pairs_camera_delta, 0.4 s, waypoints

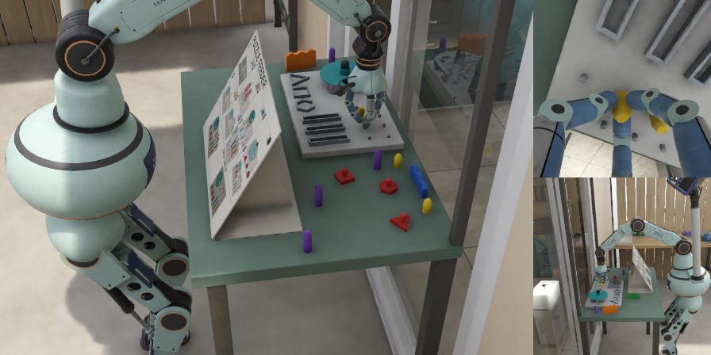R 243 -145 1637, 4 78 62, -9 -62 78, 12, tips 0 -14 146, 12 6 146, -13 7 146. Base. Camera 978, -3 -78 -63

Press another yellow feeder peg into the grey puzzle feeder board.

position x=+0 y=+12 z=+10 grip=+4 thumb thumb_x=+0 thumb_y=+24 thumb_z=-15 index index_x=-30 index_y=-17 index_z=-24 middle middle_x=+29 middle_y=-17 middle_z=-23 | base forward=+0 left=+0 turn_left=+0.0
